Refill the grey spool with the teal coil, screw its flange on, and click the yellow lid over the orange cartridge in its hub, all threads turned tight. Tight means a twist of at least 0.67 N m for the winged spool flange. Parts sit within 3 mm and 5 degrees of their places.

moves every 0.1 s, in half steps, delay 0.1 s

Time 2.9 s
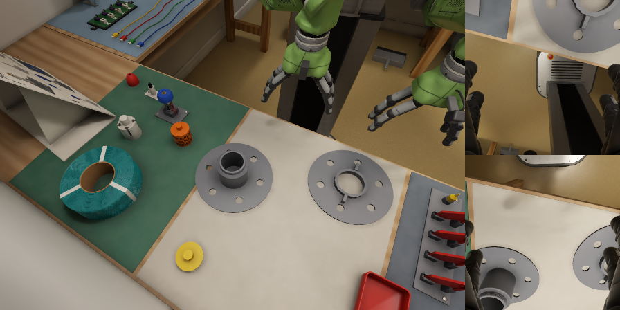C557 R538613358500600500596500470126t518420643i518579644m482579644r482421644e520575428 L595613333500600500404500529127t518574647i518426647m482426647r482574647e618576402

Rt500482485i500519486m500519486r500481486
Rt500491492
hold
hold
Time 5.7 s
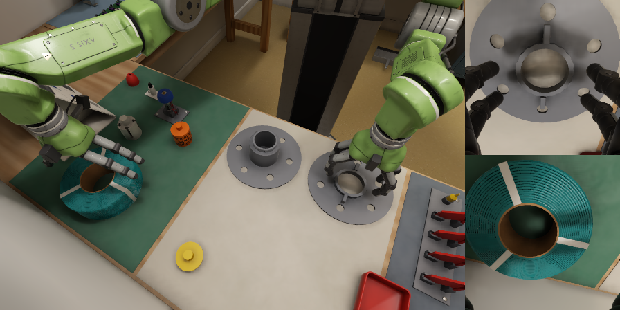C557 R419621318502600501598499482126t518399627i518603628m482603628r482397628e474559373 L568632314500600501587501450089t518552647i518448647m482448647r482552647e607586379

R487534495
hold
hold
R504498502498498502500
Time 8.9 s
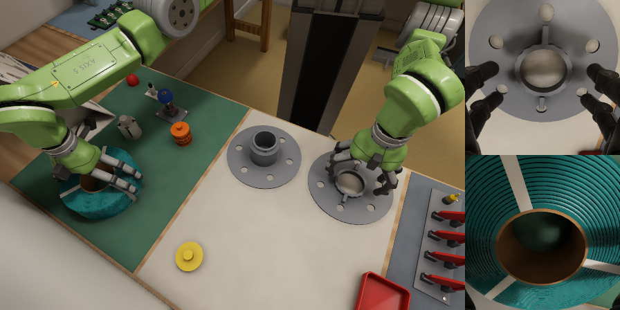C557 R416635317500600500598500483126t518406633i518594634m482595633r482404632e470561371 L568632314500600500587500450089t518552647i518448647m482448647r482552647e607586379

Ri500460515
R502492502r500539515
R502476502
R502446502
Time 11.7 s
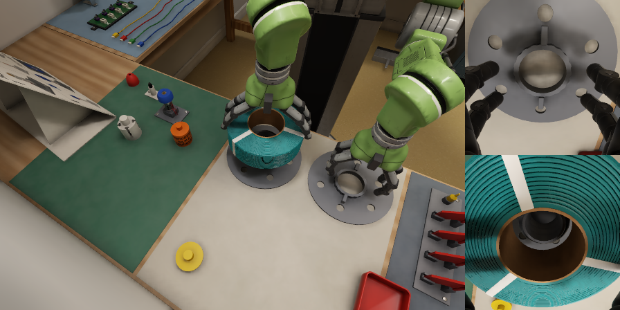C557 R517614338499600500598501482126t519409634i518592635m482592635r482407635e521576410 L568632314500600500587500450089t518552647i518448647m482448647r482552647e607586379

hold
hold
hold
R500502502498500498500 L500524502500502500500t500495500i500503500m500503500r500497500
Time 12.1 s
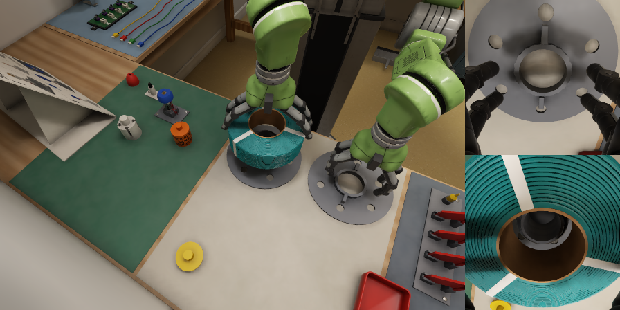C557 R518614338500600500598500482126t519409634i518592635m482592635r482407635e521577410 L568632314500600500587500450089t518552647i518448647m482448647r482552647e607586379

R500514500494500499500 L500546500t500493500i500505500m500505500r500495500
R500520500t498525510i501460514m501460514r501536514 L500546502t500494500i500505500m500505500r500495500
R502520500e501510508 L500528500t500498500i500505500m500505500r500495500
R502526502 Li500504500m500504500r500496500
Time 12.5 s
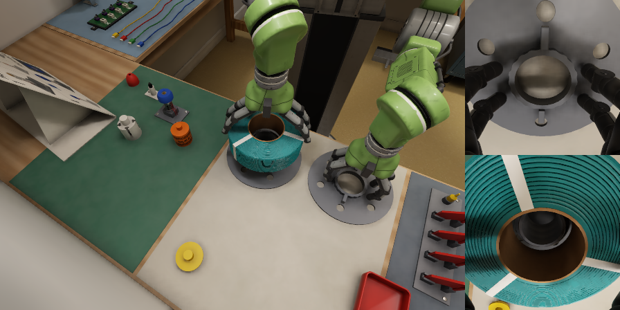C557 R517618337501600498598499482126t519409634i518592635m482592635r482407634e521580411 L568639314500600500586500449078t518546647i518452647m482452647r482548647e607589379

R500534504 L502502504t500499500
R500542502 L502502504t500498500
R500548502 Lt500499500i500506500m500505500r500494500
R502540502 Lt500492499i500516499m500516499r500484499
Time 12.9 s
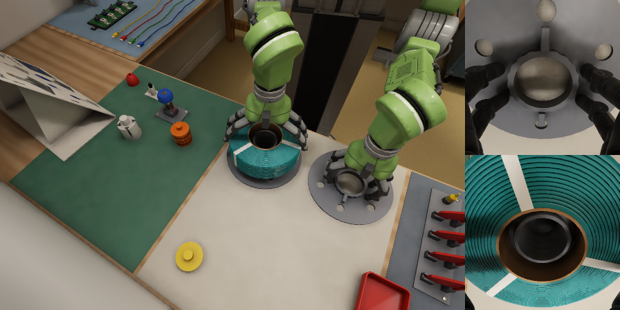C557 R517627337501600498598499482126t518409634i518592635m482592635r482407634e521584413 L568640314500600500586500450075t518545647i518454646m482455646r482546646e607590380

R502528502 Lt500485498i500526496m500525496r500474496
R502510502 Lt500501500i500498500m500497500r500502500
Li500495501m500493501r500506501
Rt499526511i501461514m501461514r501536514 Li500494501m500491501r500507501
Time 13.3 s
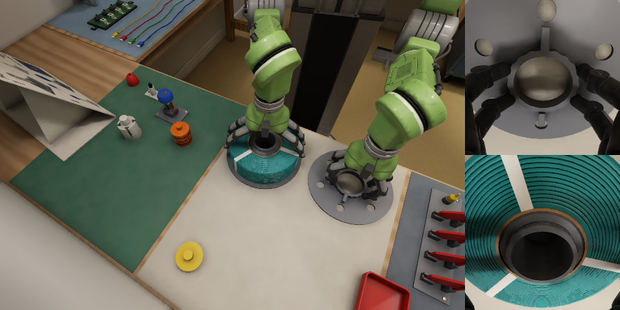C557 R517633337500600498598500482126t518408634i518591635m482592635r482407634e521588413 L568640314500600500586500450067t519542646i518459646m482461646r482540646e607590380

Lt500502500i500495500m500493500
R500500502t499519509i501471512m501472512r501526512 Lt500497500i500502500m500502500r500498500
Rt500506503i500491505m500491505r500509505 Lt500491500i500509500m500511500r500491500
R500498502t500500499i500501500m500501500r500499500 Lt500488500i500511500r500490500
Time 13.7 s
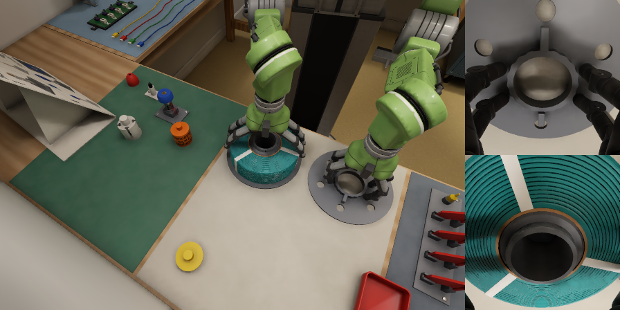C557 R518633337500600498598500482126t518408634i518592635m482592635r482406634e521588414 L568640314500600500586500450071t518543647i518456646m482456647r482543647e607590379

R500496502t500499499i500501499m500501499r500499500 Lt500498500i500503500m500502500r500497500
R500494502t500498498i500501499m500501499r500498499 Lt500495499i500509499m500506499r500492499
Rt500498498i500502499m500502499r500498499 Lt500490498i500516498m500513498r500485498
R500492502t500494495i500508495m500508495r500494496 Lt500488498i500517498m500515498r500484498
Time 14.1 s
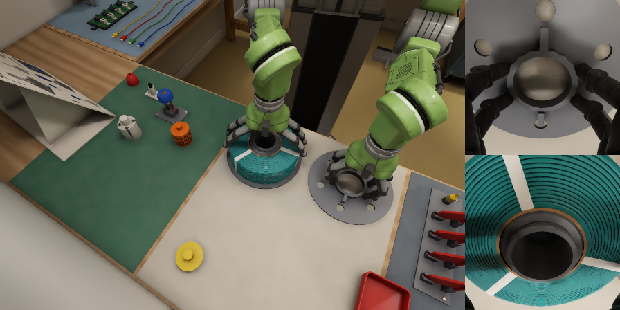C557 R518633337500600497598499482126t519406632i518593634m482594634r482404633e521588413 L568640314500600500586500450066t519540647i518459646m482460647r482539647e607590379

R500470502t500494495i500510494m500509494r500494496
R494448501t500495497i500506496m500506496 L500500504
R460450501500496504500 L500484504m500513498
R423464499503490506500 L500464502
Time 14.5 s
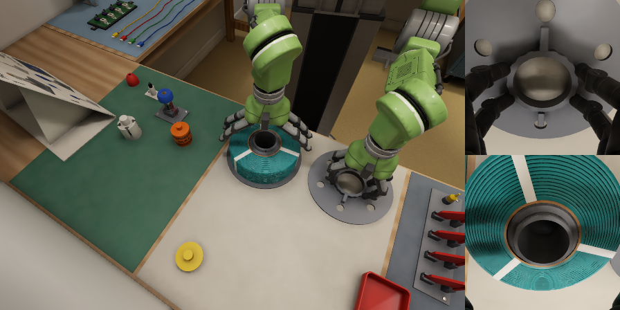C557 R516626337500600497598499483126t519400628i518603628m482602629r482398629e521586413 L568640314500600500586500450064t519539646i518460646m482461646r482538646e607590379

R397482500503488508500 L500432500
R387490499503486508500 L497412504500498500500
R385496500501486508500 L473410513500480500500
R385496500501486508500e486498486 L449426526500458500500e479454490
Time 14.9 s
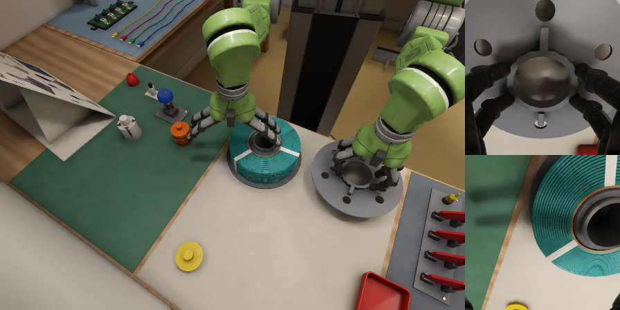C557 R495622336496600499600504492126t519399627i518602629m482603628r482398629e518581409 L568626314499600500587500451064t519539646i518460646m482461646r482538646e606585379

R385498500501486510500e471486473 L424454535500438500500
R389504499503486510500 L410480543502426500500
R413536498503490508500 L405498546502420500500
R441566499 L405498546500418502500
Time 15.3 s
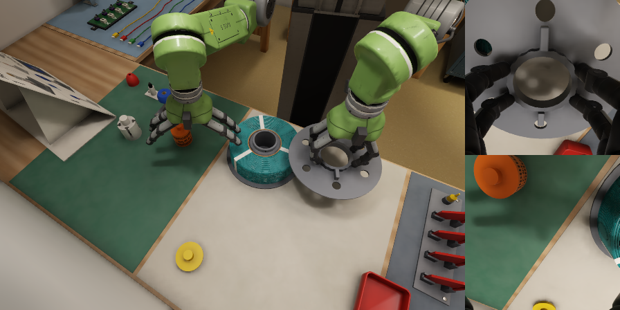C557 R472623336492600500600508501126t519399627i518602629m482603628r482398629e512578404 L552618322500600500600500494064t519539646i518460646m482461646r482538646e601580377

R472578499 L405498546500420502500
R494572501 L407496547500420502500
R510558503 L407496547500420502500
R514544502 L411498545500424502500
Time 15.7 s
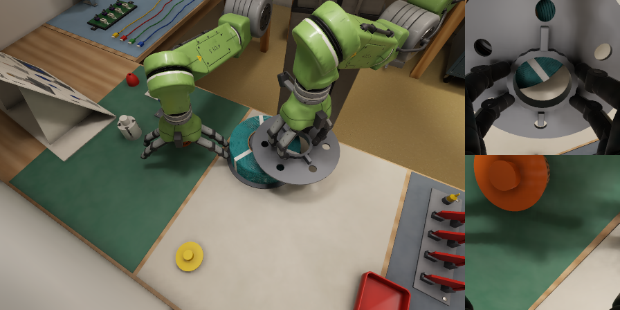C557 R467638336491600501600509502126t519399627i518602629m482603628r482398629e510584403 L532619331501600500587499550064t519539646i518460646m482461646r482538646e591583374

R510534503 L430504537500438502500
R506526499 L451508526500456502500
R504518502 L475508513500476502500
Rm500499501
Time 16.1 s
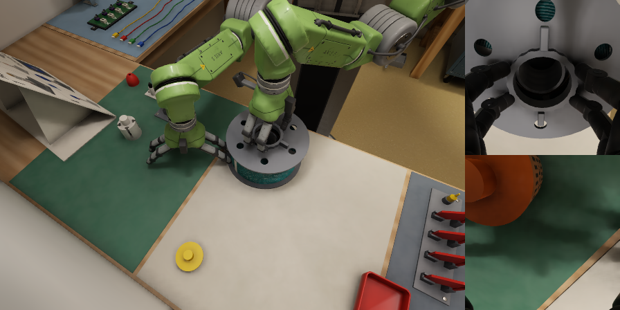C557 R468643336492600500600508503126t519399627i518603628m482603628r482398629e510587403 L518620338501600500561500579064t519539646i518460646m482461646r482538646e580585374

hold
Rm500498501
R506510503501500508500
hold
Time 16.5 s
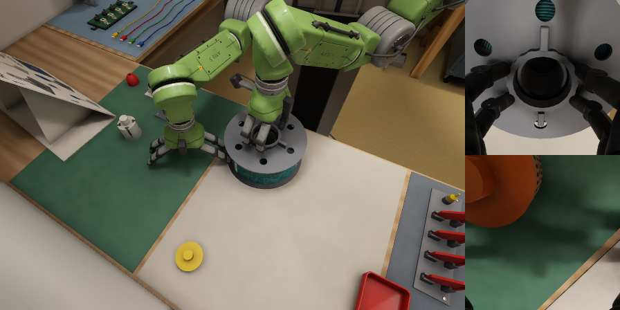C557 R468644336494600500600506503126t519399627i518603628m482603628r482398629e510587403 L517620337500600500560500580064t519539646i518460646m482461646r482538646e580585373

R504510503m500499501 L502500500
L504506500
L504510498
Rm500499501 L504510498e502504502
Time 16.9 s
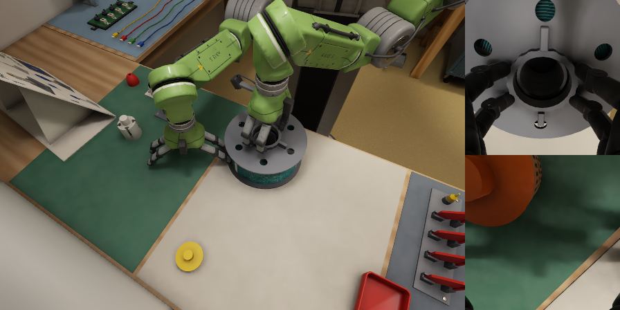C557 R468644336494600499600506503126t519399627i518602628m482603628r482398629e510587403 L518621337500600500560500580064t519539646i518460646m482461646r482538646e580586373

L502510500e502500502
L502510502e502500504
L502508502e502502502
Le500502502
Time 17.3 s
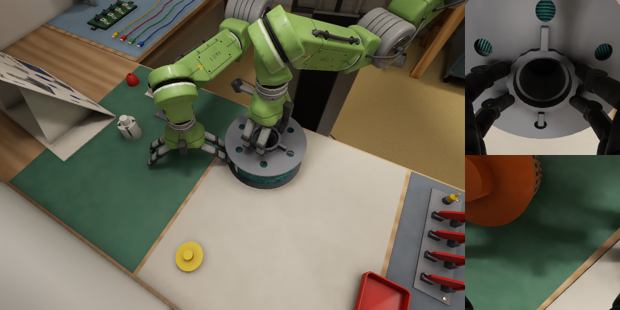C557 R468644336493600499600507503126t519399627i518603628m482603628r482398629e510586403 L518623337500600500560500580064t519539646i518460646m482462646r482538646e580586374

hold
Rm500498502
hold
Ri500499501 L502506500500518502500
Rm500497502 L502506500500550500500
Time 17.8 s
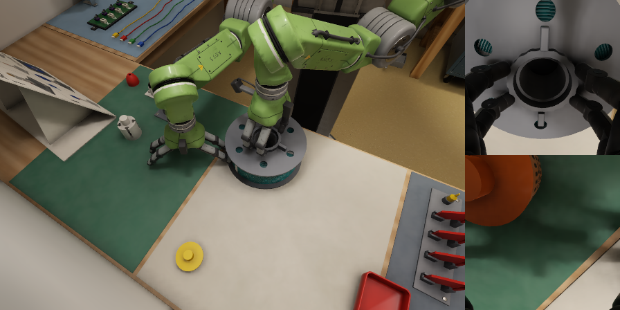C557 R468644336493600499600507503126t519399627i518603628m482603628r482398629e510587403 L518623337500600500560500580064t519539646i518460646m482462646r482539646e580586374

L504506502500582500500
L504506502500604500500
L502506502500614500500
L504506502500618500500
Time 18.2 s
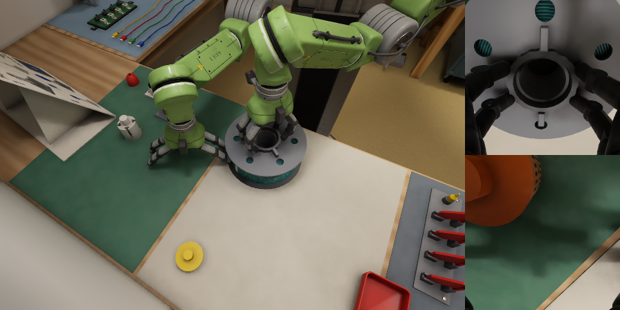C557 R468644336493600499600507503126t519399627i518603628m482602628r482398629e510587403 L518623337500600500595500533064t519539646i518460646m482462646r482539646e581585374

L504506502500618500500
L504506502500618500500
L504506502500618500500
L504504502500620500500
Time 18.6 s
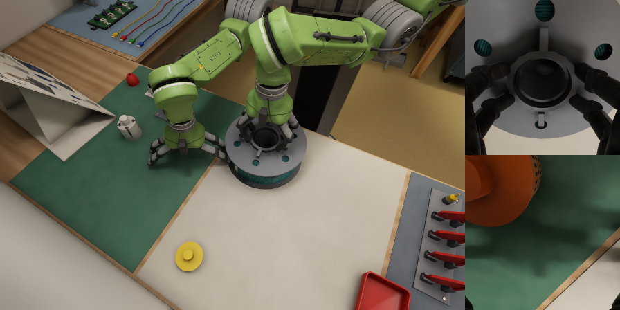C557 R468644336493600499600507503126t519399627i518603628m482602628r482398629e510587403 L517623337499600500588501453064t519539646i518460646m482462646r482538646e582582374

L504504502500620498500
L504504502500618498500
Ri500498502 L506504501500618500500
L506504501498618500500
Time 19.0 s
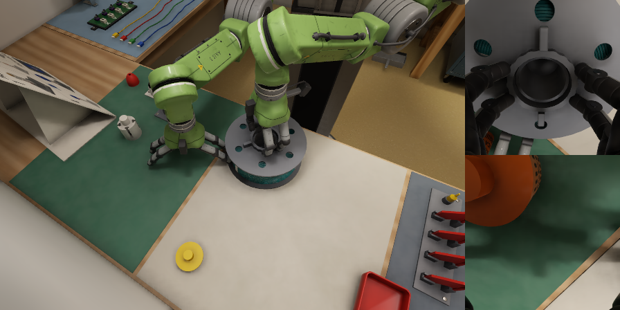C557 R468644336494600499600506503126t519399627i518603628m482602628r482398629e510587403 L517623337500600500525500403064t519539646i518460646m482461646r482538646e582578375

L506504501498618500500t499490499i501516498m501513499r501486498
L506504501498618500500i501516498m501513499r501486498
Ri500497502 L504504502500618500500i501516498m501513499r501485498
L504504500498618500500i501516498m501513498r501485498
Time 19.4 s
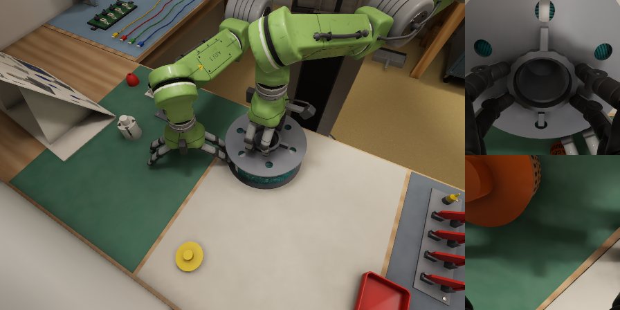C557 R468644336493600499600507503126t519399627i518603628m482602628r482398629e510587403 L517623337500600500445500416064t519540646i518460646m482462647r482539646e583575375

L504504500498618500500
L504504500498618500500
L504504500498618500500
L504504500500618500500
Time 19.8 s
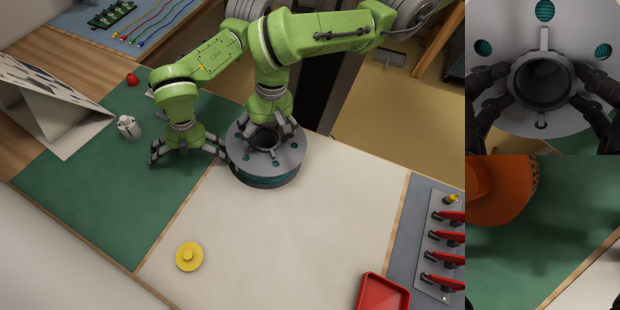C557 R468644336494600499600506503126t519399627i518602629m482602629r482398629e510587403 L518623337500600500401500483064t519540647i518460646m482462646r482539646e583572375

L504504500500618500500
L502504500500618500500
L502504500498610500500
L502504500500596500500
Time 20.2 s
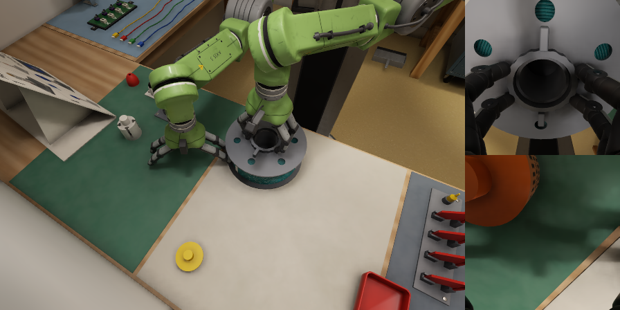C557 R469644336494600499600506503126t519399627i518602629m482602629r482398629e510587403 L518624337500600500421500561064t519540647i518460646m482462646r482538646e584568376

Ri500499501m500499501 L502504500500568500500
hold
L502504500500510500500
hold
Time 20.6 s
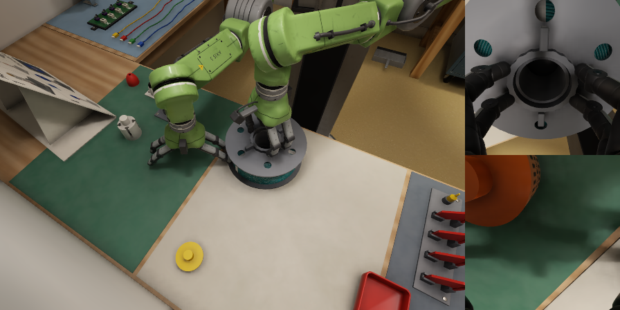C557 R468644336493600499600507503126t519399627i518603628m482603628r482398629e510587403 L518624337500600500450500586064t519539647i518460646m482462646r482538646e584566376

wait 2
L502498502t500495499i501508499m501507499r501493499
L502492502t500501500i500501500m500501500r500500501
Ri500497502 L500476502i500499500m500499500r500501500e500500500
Rm500497502 L500464500500494502500t500501500i500499500m500498500r500501500
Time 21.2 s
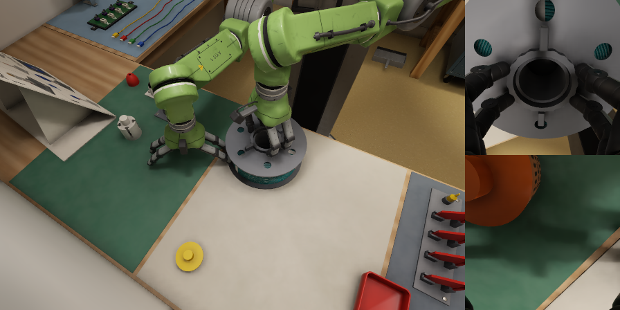C557 R468644336493600499600507503126t519399627i518603628m482603628r482398629e510587403 L518623337500600500450500587065t519540646i518459646m482461646r482539647e584566376

L502470502500464500500t500502500i500498500m500497500r500503500
L504488502500430500500t500508500i500492500m500491500r500509500
L502500500500404500500t500510500i500490500m500489500r500511500
L500502500500392500500
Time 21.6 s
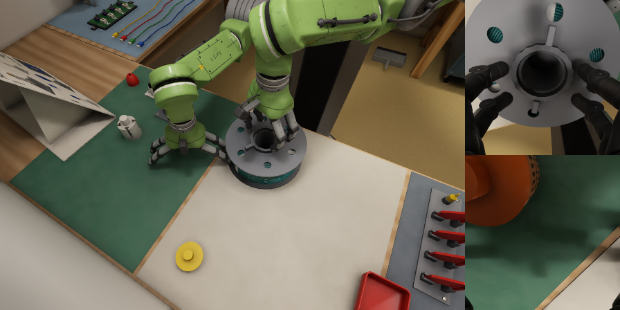C557 R469644336494600499600506503126t519399627i518602629m482602629r482398629e510587403 L518618338500600500431500572071t519543647i518457647m482458647r482542647e584566376

L500500500500386500500
Ri500499501m500499501 L500500500500384500500e498512498
L502500500500384500500r500501500
L502498502500384500500
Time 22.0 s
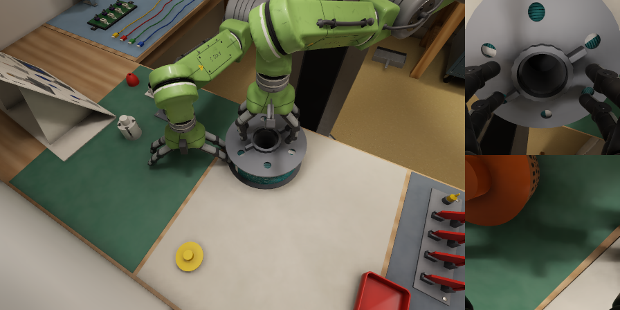C557 R469644336494600499600506503126t519399627i518602629m482602629r482398629e510587403 L518619337500600500400500502086t519551647i518449647m482449646r482551647e583570375

L502500502500384500500
L502500500500384500500
L502500500500384500500
L502500502502384502500
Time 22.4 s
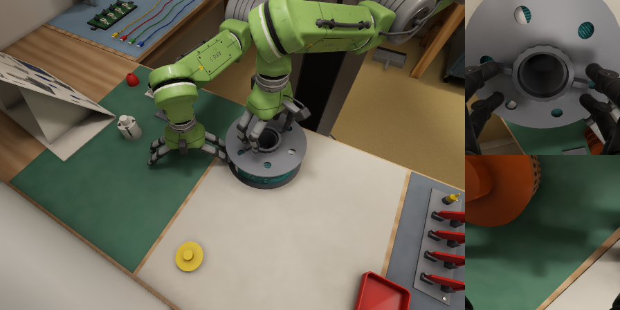C557 R468644336493600499600507503126t519399627i518603628m482603628r482398629e510587403 L518618337500600500431500428086t519551647i518449647m482449646r482551647e583574375

L502500502500386502500
L502500500500386500500
Ri500497502 L502500500502384500500
L502498500502384500500e496504498
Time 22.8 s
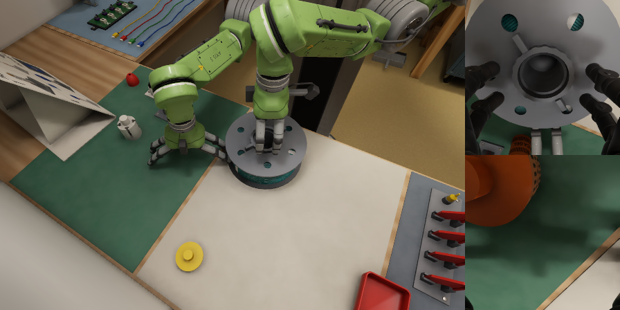C557 R468644336493600499600507503126t519399627i518603628m482603628r482398629e510587403 L518619337500600500505500400086t519551647i518449647m482449646r482551647e582578375

Rm500497502 L502500502500384500500e498496500
L502498502500388500500
L502500502500398500500
L502498498500414500500
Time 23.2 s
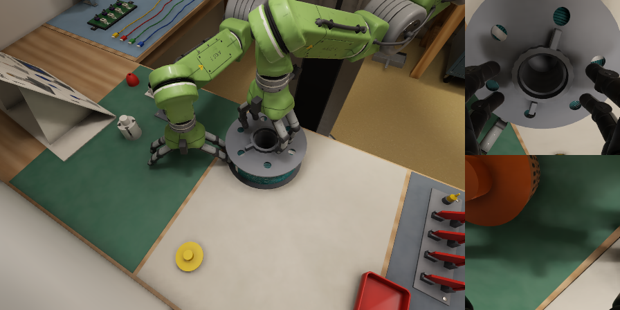C557 R469644336494600499600506503126t519399627i518602629m482602629r482398629e510586403 L518619338500600500577500436087t519551647i518449647m482449646r482551647e581579374

L500500500500448500500
Rm500499501 L500500500
Ri500499501
L502498500500500500500
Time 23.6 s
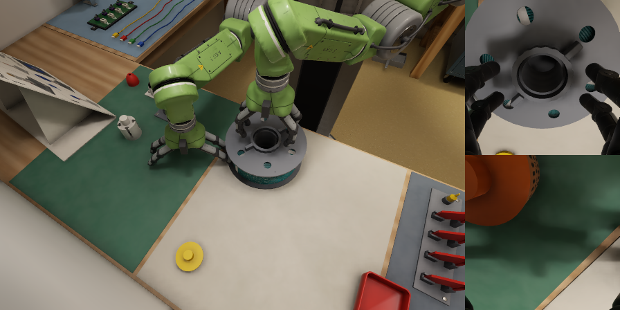C557 R469644336494600499600506503126t519399627i518602629m482602629r482398629e510586403 L518619337500600500596500471087t519551647i518449647m482449646r482551647e581581374

hold
L502502500t500497500i500503500m500503500r500498500
L502516502t500491500i500509500m500509500r500492500
L502528502t500488500i500512500m500512500r500489500
L502528502i500512500m500512500r500488500
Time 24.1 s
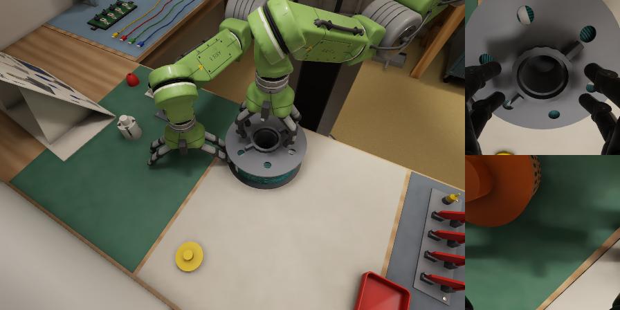C557 R468644336493600499600507503126t519399627i518603628m482603628r482398629e510586403 L518620337500600500596500472081t519548647i518452646m482452646r482549647e581582374

Ri500497502 L502518500500506502500t500494500i500512500m500512500r500488500
Rm500497502 L502508500500534502500t500501500i500505500m500500501r500500499
L504506500500568500500t500497500m500504500r500495500
L502504500500596500500t500492499i500510499m500510499r500488499
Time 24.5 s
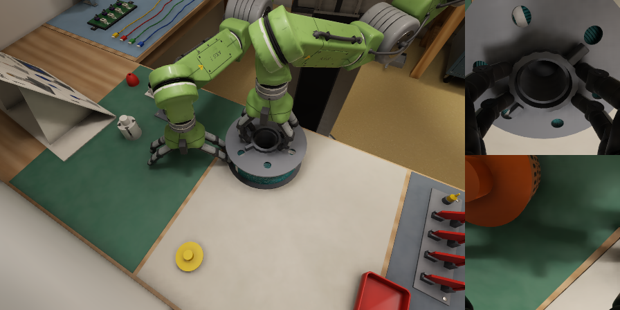C557 R468644336493600499600507503126t519399627i518602628m482603628r482398629e510586403 L518623337499600500593501463064t519541647i518461647m482460647r482541647e581584374

L502504500500610500500t500487498i500517497m500518497r500481497
L502504502500618500500i500519497
L502504502500620500500
L502504500498620500500
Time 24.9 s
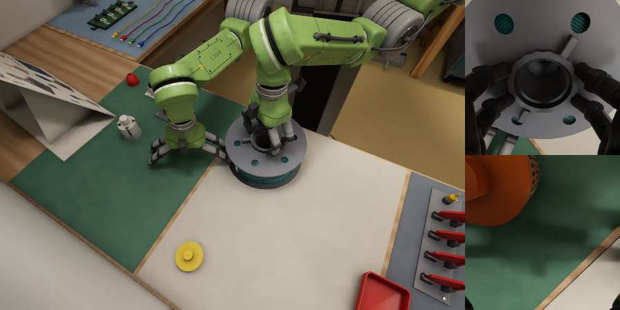C557 R469644336494600499600506503126t519399627i518602629m482602629r482398629e510586403 L518624337499600500545501411062t519539646i518462646m482462647r482540646e582581375

Ri500499501m500499501 L502504500498618500500
L502504500498618498500i500518497
L502504500498620500500
L502504500498620500500
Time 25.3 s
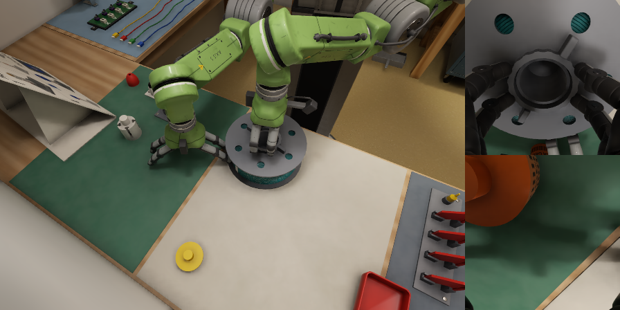C557 R468644336493600499600507503126t519399627i518603628m482602628r482398629e510586403 L518624337500600500464500407062t519539646i518462646m482462647r482540646e583578375

L502504500498620500500
L500504500498618500500
L500504500500618502500
L500504500500620502500
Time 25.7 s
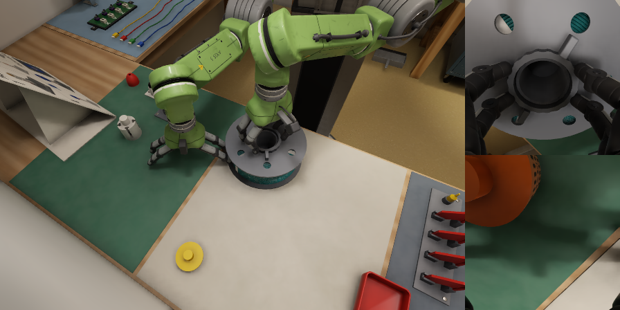C557 R468644336493600499600507503126t519399627i518603628m482603628r482398629e510586403 L518624337500600500407500464062t519539646i518461646m482462646r482539646e583574375

L500504502498620502500
Ri500497502 L500504502498620502500
L502504502500616502500
R502510504m500497502 L502504502500604500500
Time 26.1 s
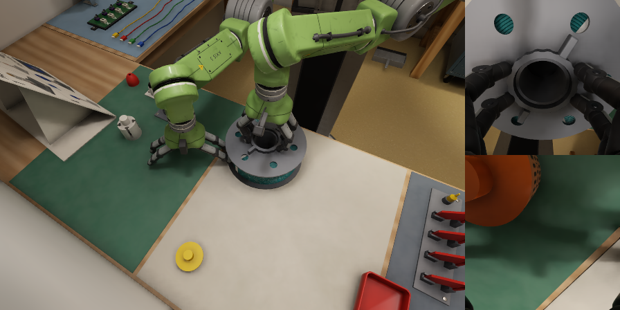C557 R468644336493600499600507503126t519399627i518603628m482603628r482398629e510586403 L518624337500600500411500545061t519538646i518461646m482462646r482539646e584571376

L500504502500584500500
L502504502500550502500
L502504502500520502500
hold
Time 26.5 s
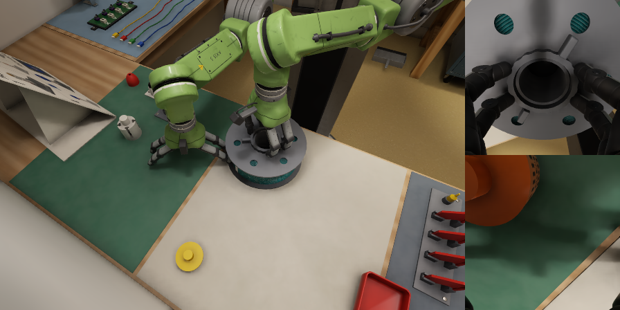C557 R469644336494600499600506503126t519399627i518602629m482602629r482398629e510586403 L518624337500600500451500587061t519538646i518461646m482462646r482539646e584568376

hold
Rm500499501 L502498502t499492499i501514498m501513498r501487499
Ri500499501 L502492502t500497500i500505500m500504500r500496500
L502476502t500501500i500499500m500499500r500501500
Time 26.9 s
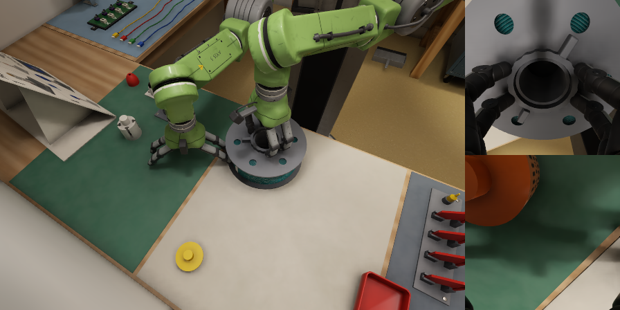C557 R468644336494600499600506503126t519399627i518602629m482602629r482398629e510586403 L518624337500600500452500588062t519539646i518461646m482462646r482540646e584568376

L502464502500494500500t500501500i500499500m500499500r500501500
L502468502500462500500t500502500i500498500m500498500r500502500
L502490504500424500500t500507500i500493500m500492500r500507500
L502498502500396500500t499512500i500488500m500488500r500512500e498510498
